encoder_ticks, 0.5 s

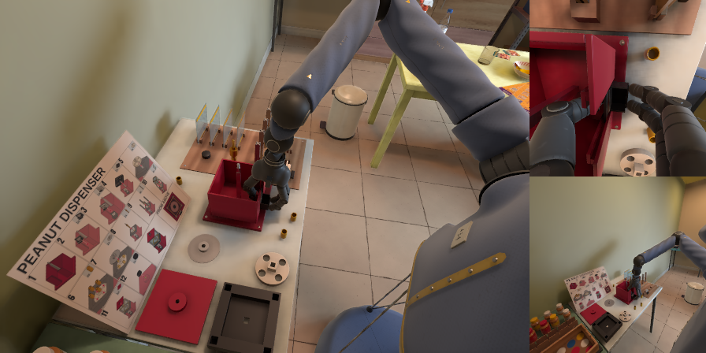R joints 117 30 -116 124 -66 7 -15, 636 -82 37, 8 3 -100, -96 -28 -8, 34, tips 0 -29 176, 15 27 178, -15 27 178. Torso joints 498. Base. Camera 402 451 788, 28 -61 -74, -89 -46 5
3375,2385,724,3459,1302,2133,1882,34,0,-29,176,15,27,178,-15,27,178,498,0,0,2048

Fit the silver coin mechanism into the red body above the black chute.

3441,2398,758,3460,1273,2211,1872,44,0,-34,176,15,33,178,-15,33,178,498,0,0,2048
